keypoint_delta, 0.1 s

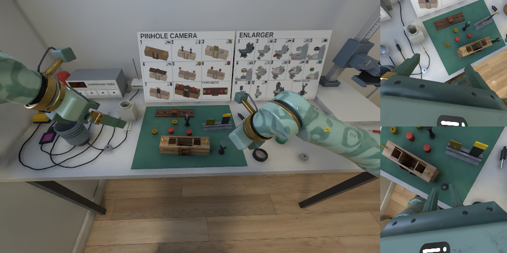R 121 386 276, -29 89 35, 76 -1 65, 28. L -226 281 288, 32 83 45, 81 1 -59, 110. Base. Head 2 49. Camera 473, 0 76 66, 100 0 0

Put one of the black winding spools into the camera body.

R499504501500499501500499501 B500500500
